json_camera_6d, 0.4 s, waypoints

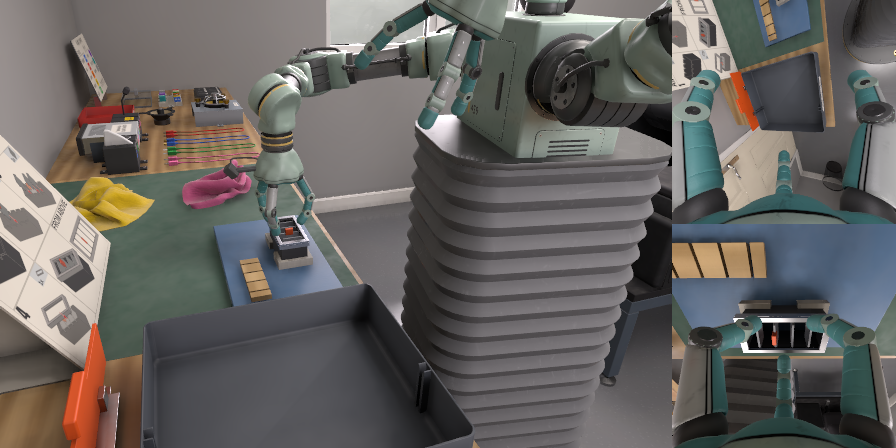R -109 -7 985, 0 90 44, 20 -43 88, 59, tips 0 -37 147, 33 19 147, -33 19 147. L 100 -160 604, -43 76 49, 78 4 62, 142, tips 0 82 147, 71 -41 147, -71 -41 147. Base. Camera 513, 1 -90 -44
{"right": {"position": [-0.109, -0.007, 0.985], "rotation": [-0.979, -0.087, 0.185, 0.205, -0.430, 0.879], "gripper": 0.059, "thumb": [0.000, -0.037, 0.147], "index": [0.033, 0.019, 0.147], "middle": [-0.033, 0.019, 0.147]}, "left": {"position": [0.100, -0.160, 0.604], "rotation": [-0.455, -0.647, 0.612, 0.781, 0.041, 0.623], "gripper": 0.142, "thumb": [0.000, 0.082, 0.147], "index": [0.071, -0.041, 0.147], "middle": [-0.071, -0.041, 0.147]}, "base": [0.000, 0.000, 0.000]}

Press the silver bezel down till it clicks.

{"right": {"position": [-0.106, -0.007, 0.985], "rotation": [-0.981, -0.090, 0.175, 0.196, -0.429, 0.881], "gripper": 0.055, "thumb": [0.000, -0.036, 0.147], "index": [0.031, 0.018, 0.147], "middle": [-0.031, 0.018, 0.147]}, "left": {"position": [0.100, -0.161, 0.604], "rotation": [-0.455, -0.646, 0.613, 0.781, 0.041, 0.623], "gripper": 0.142, "thumb": [0.000, 0.082, 0.147], "index": [0.071, -0.041, 0.147], "middle": [-0.071, -0.041, 0.147]}, "base": [0.000, 0.000, 0.000]}
